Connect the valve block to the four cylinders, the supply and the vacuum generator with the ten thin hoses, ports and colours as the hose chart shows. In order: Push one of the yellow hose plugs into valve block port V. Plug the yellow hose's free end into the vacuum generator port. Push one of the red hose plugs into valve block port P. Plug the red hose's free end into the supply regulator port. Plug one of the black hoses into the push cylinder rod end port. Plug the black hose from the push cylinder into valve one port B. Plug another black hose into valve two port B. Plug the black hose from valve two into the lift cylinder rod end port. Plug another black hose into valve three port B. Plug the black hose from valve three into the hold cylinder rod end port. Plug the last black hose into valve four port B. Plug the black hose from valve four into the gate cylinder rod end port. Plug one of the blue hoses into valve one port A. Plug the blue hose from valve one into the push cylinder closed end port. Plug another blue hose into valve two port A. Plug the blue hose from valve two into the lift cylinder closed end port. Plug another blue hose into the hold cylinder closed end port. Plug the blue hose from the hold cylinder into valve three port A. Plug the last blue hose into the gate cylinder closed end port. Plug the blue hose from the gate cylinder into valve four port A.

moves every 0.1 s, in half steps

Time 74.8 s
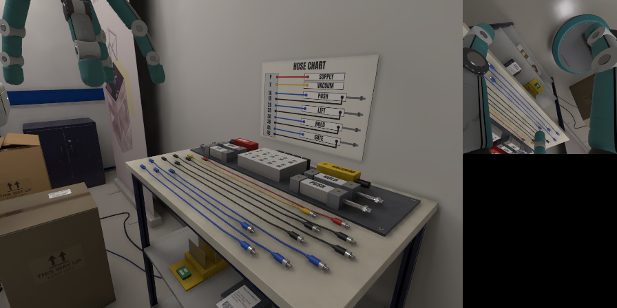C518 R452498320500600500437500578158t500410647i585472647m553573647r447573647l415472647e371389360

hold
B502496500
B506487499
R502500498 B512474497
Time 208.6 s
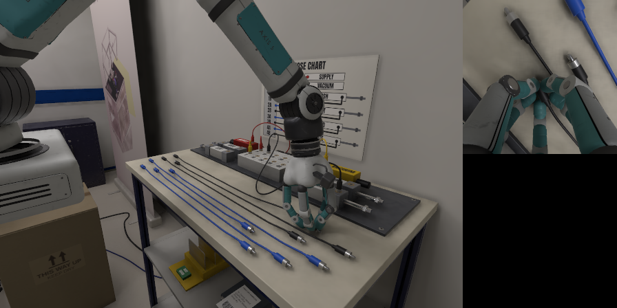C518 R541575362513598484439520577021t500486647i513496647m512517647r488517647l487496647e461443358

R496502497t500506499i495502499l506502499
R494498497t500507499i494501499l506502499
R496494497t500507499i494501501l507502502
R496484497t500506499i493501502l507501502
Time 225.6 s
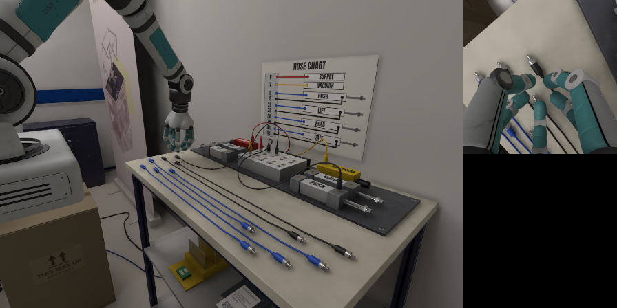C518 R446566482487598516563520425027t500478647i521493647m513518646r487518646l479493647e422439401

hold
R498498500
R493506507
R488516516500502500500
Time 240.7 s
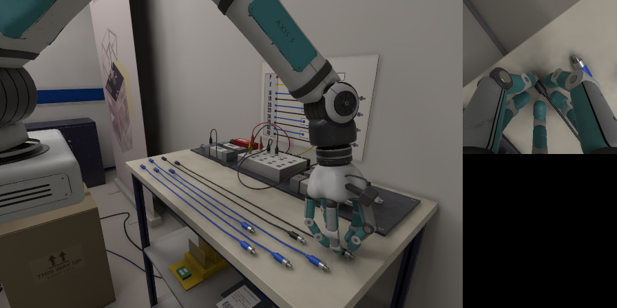C518 R548574344512598485438520576029t500478647i521494647m513518647r487518647l479493647e463444349

R498516500
R498510502
hold
R496504499
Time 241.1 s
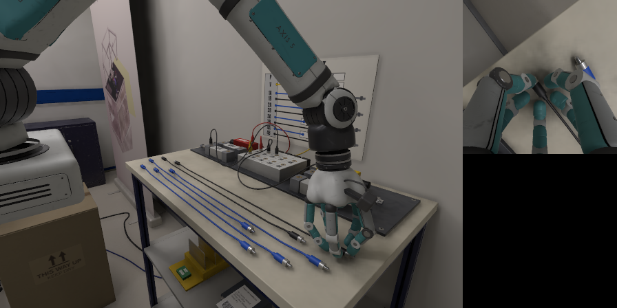C518 R548575344513598484438520576029t500478647i521493647m513518647r487518647l479493647e464445349

R498504498t500501500
R501502494
R503502494
R503502494t500500501i498500500m498498500r502498500l502501500
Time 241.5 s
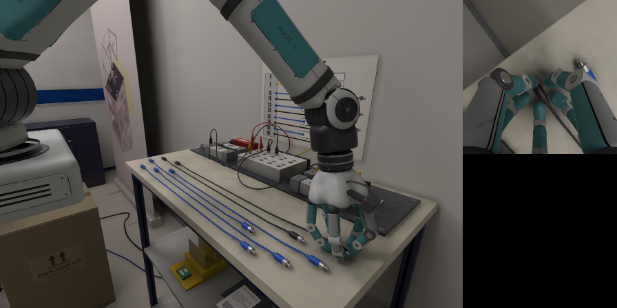C518 R548576343513598484438520576027t500480646i521494647m513518647r487518647l479493647e465446349

R501502494t500504501i494501500m497495500r504495500l505502500
Ri494502500m496495500l506502500
R498502498t500499500i494502499m496495499r504494499l506502499
R498502498i494502499m499499499r501499498l506502499
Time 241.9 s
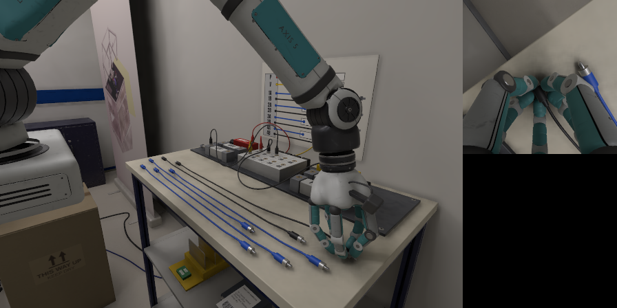C518 R549576342513598484438520576020t500481647i514495647m510514647r489514648l485495647e465446349

Ri495502500l506502500
R498500498i495502500r500501499l501500500
R498500498t500502499i498501498m497497498r503496498l503500498
R498498498t500505498i494502495m494492496r506492496l507502495
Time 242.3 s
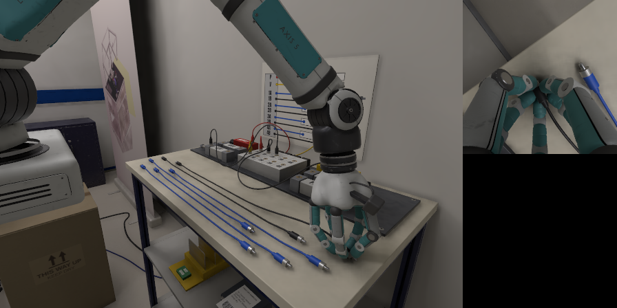C518 R549576342513598484438520576019t500481646i512496647m510514647r489514646l487496647e465446348

R498492498i493502495m494492496r506492496l509502495
R498486498r505494497
R498480500t500502499m496497497r504497498l507502496
R498478500t500499500i495501497m497499498r503499499l505502497
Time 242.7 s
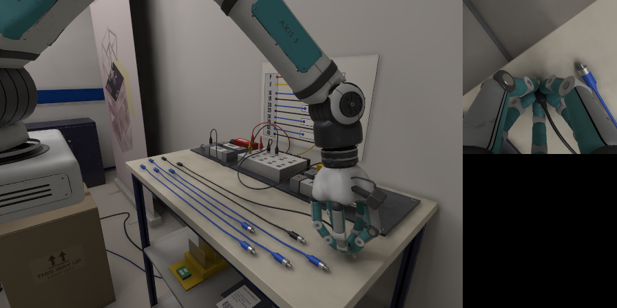C518 R549573342513598485438520576014t500484645i512496646m509511646r491511646l488496646e464445348

R498484500i494501497l506502497
hold
Rt500501500i495501498m497497499r503497498l505501498
hold
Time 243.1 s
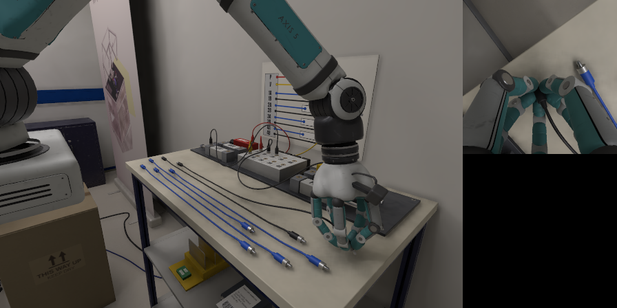C518 R549572342513598485438520576015t500483645i512496646m509511646r491511646l487496646e463444348

Rt500502500i494502497m496496498l506502497
R493488503t500507497i487504492m492490493r508490493l513504492
R491474509t500512493i479507486m487484487r513484487l521507486
R483456518500502500500t500513492i477508483m486482484r514482485l524507483
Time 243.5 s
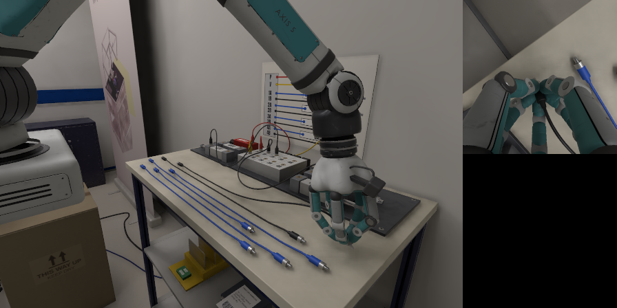C518 R549569343513598485438520576010t500486644i511496646m508509645r491510645l488496646e462443349

R478442527502506502500l523508483
R476428541505512505500m487484486l523508483
R476420555507520505500t500513492i474509480m485482483r515482483l526509480
R481426574509526505500t500515490i472509477m483479480r517479480l529510476
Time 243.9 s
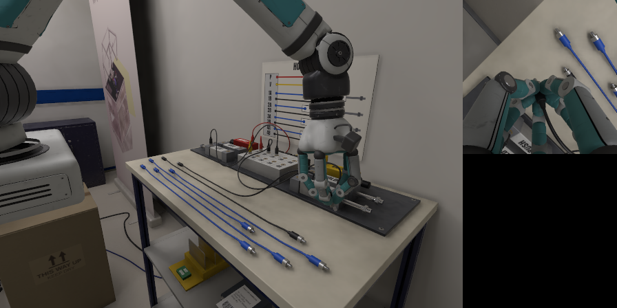C518 R544554351509599487445516582009t500487644i511496646m508509645r492509644l489496646e454435351

R488440587511530508500t500517488i469510473m482477477r519477477l531511473
R496456596513534508500
R503470604513538506500
R505476606515540506500t500516490i470510475l531510474
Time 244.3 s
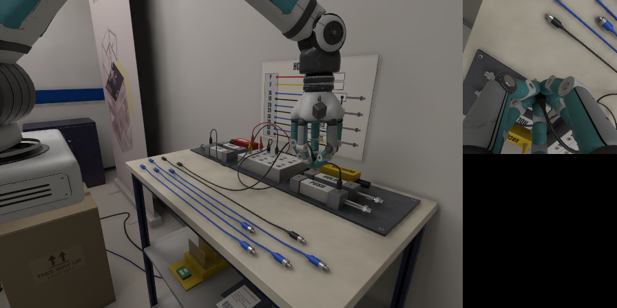C518 R543544376502600495472505596008t500487643i511496645m508509644r492509644l489497645e453435357

R505476604518540505500
R506478602518540503500
R505478604518540501500i469510474l531511473
R505478604518540501500
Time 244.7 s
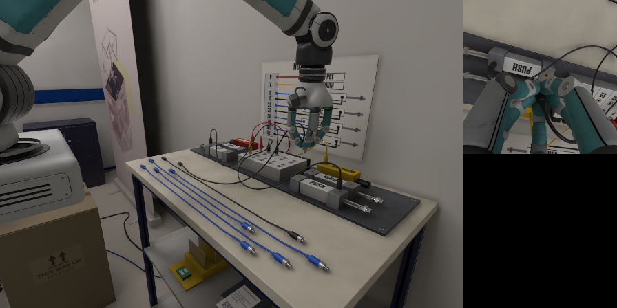C518 R544539400500600508502492600008t500487643i511496645m508509644r492509644l489497645e454438364

R503478604518540499500
R503478604519540497500
R503478604517538496500
R505478604515536496500
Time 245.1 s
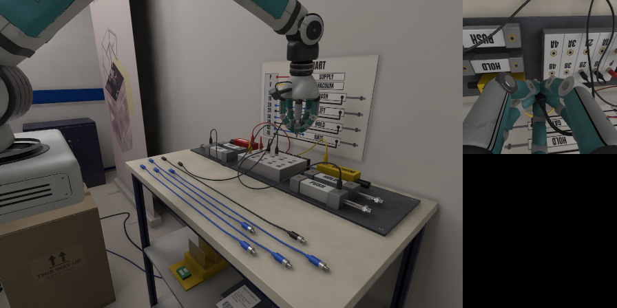C518 R546535424506598519531480593008t500487643i511496645m508509644r492509644l489497645e454440370

R505480604515534494500t500513491i472510477m483480481r517480481l529510476
R504494598513528494500t500515489i469511473m482478478r518478478l531510473
R503514589511524495500t500517488i469510474m482476477r518476477l531510474
R503536565507516497500
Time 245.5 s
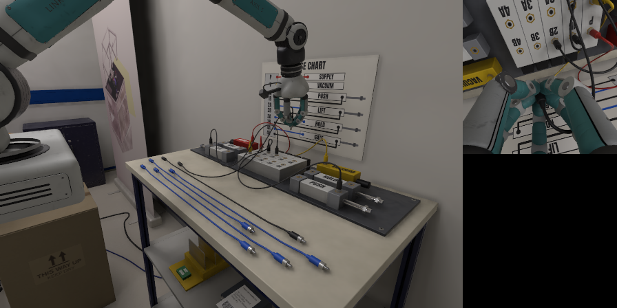C518 R547536445514596524549472582008t500488643i511496645m508509644r492509644l489496645e454444379

R501554533505510497500
R501554510t500516489i471510476m482478478r518478479l530510476
R498542500t500514491i473509479m484480481r516480482l527509479
R499524496t500511494i478507484m487483486r513484486l523507484
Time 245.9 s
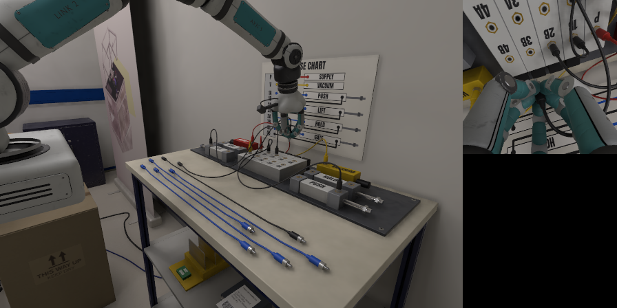C518 R547546448516596525551470581008t500487643i511496645m508509644r492509644l489496646e457448382

R499508496
Rt500511493
hold
hold
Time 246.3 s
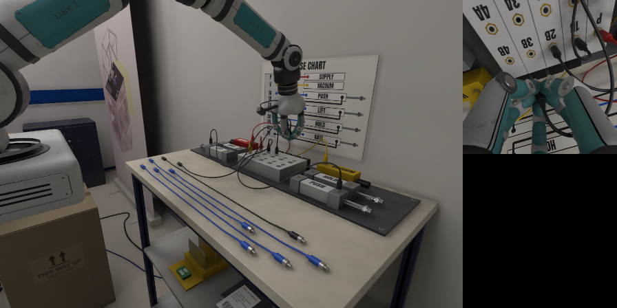C518 R547547448516595525551470581008t500487644i511496645m508509645r492509644l489496646e457448382

hold
hold
hold
R501498496
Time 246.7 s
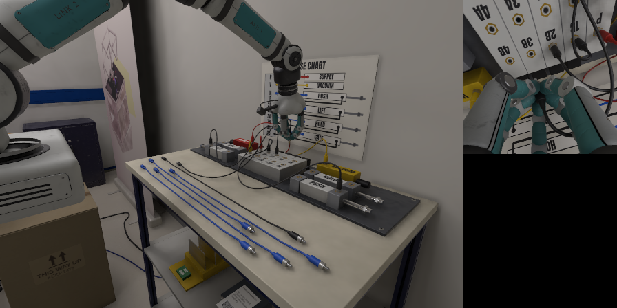C518 R547547448516595525551470581008t500487644i511496645m508509645r492509644l489496646e457448382

hold
hold
hold
R489516494507500497500
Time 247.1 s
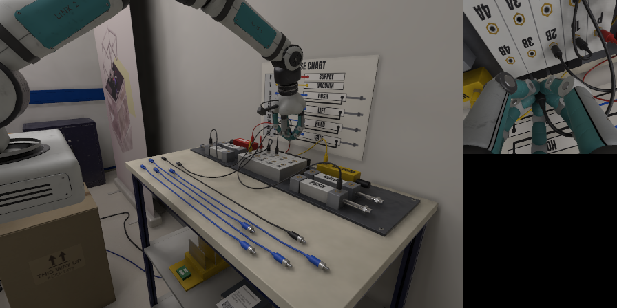C518 R548547448516595525551470581008t500487644i511496645m508509645r492509644l489496646e457449382

R481534491511500493500
R483540490513500492500
R487542492513500494500
R493536493509500495500
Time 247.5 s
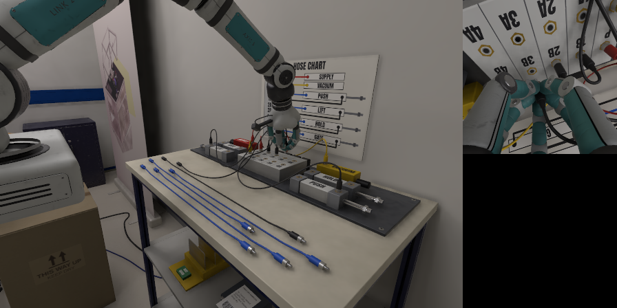C518 R544556447521592534549460578008t500487644i511496645m508509644r492509644l489496646e456446380

R497524495
R498510498
R498502498502500500500
hold
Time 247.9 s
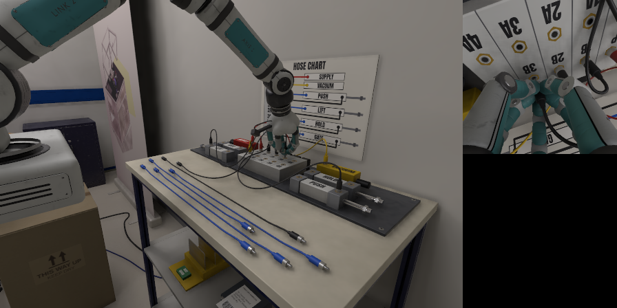C518 R544559446521591536549458577008t500487644i511496645m508509644r492509644l489496646e456447380

hold
hold
R500504498
R500510498
